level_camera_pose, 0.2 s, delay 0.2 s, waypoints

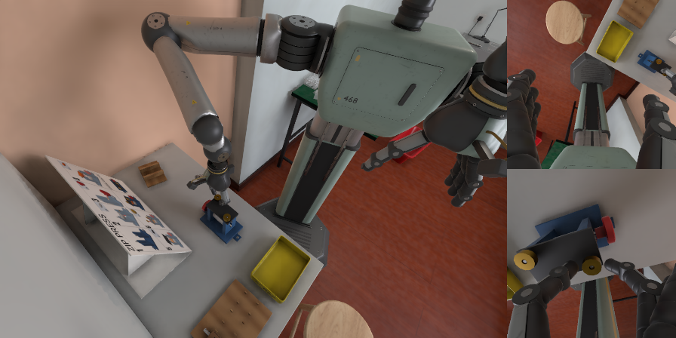R -36 692 458, 1 100 0, -59 1 80, 32, tips 0 -26 145, 23 103 129, 0 24 147, -23 96 135. L 318 285 259, 0 100 0, -96 0 28, 126, tips 0 76 145, 23 -74 147, 0 -74 147, -23 -74 147. Base. Camera 1560, 10 75 65, 99 -13 0
R491673365501600500441501580032t500500500i500500500m500500500r500500500 L579571315500600500404500528126t500500500i500500500m500500500r500500500 B500500500

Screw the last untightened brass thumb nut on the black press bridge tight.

R491673365501600501410500545032i500498501r500504496 L580571315500600500404500528126
